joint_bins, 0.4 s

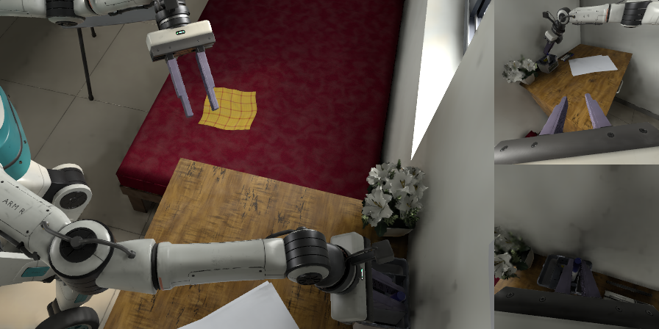R joints 89 65 -88 40 -93 48 12, 615 -740 120, 60 -31 -74, -55 -83 -10, 17. L joints 71 -10 -48 60 -96 75 -38, 489 -247 198, -12 -81 -58, -99 10 5, 44. Torso joints 242. Camera 270 -845 908, 27 50 -82, 87 -49 -1

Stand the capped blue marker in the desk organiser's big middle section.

128 128 128 128 128 128 128 69 128 128 128 128 128 128 128 87 128
